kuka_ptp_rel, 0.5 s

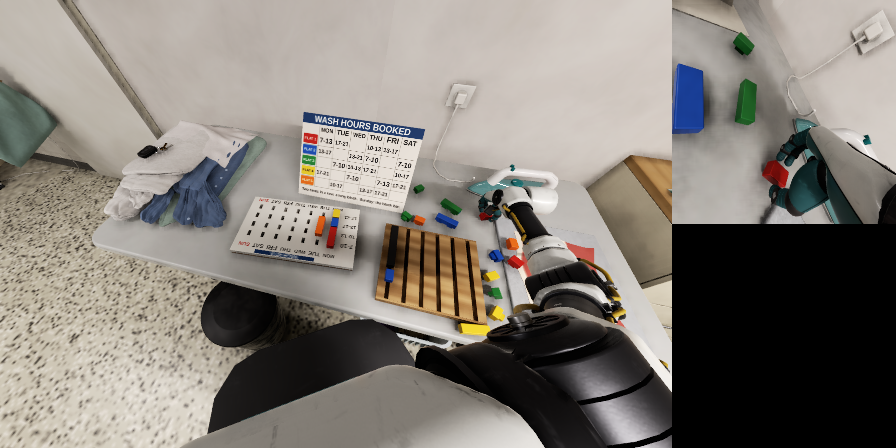R joints 12 55 58 53 -41 -21, 406 -720 776, -5 -25 -97, 99 -17 -1, 34, tips 15 22 124, 24 71 126, 6 71 125, -10 40 66, -21 39 60. Torso joints 328. Base. Head -17 52. Camera 86 -29 1419, 55 -18 -81, -30 -95 1

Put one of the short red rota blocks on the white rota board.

PTP_REL {A1 0.55, A2 -0.53, A3 -0.89, A4 -0.11, A5 0.28, A6 -0.77}
GRIP(27.5)
SET_thumb({thumb_x -0.1, thumb_y 5.2, thumb_z 0.0})
SET_index({index_x 0.0, index_y -6.1, index_z 0.0})
SET_middle({middle_x 0.0, middle_y -5.1, middle_z 0.0})
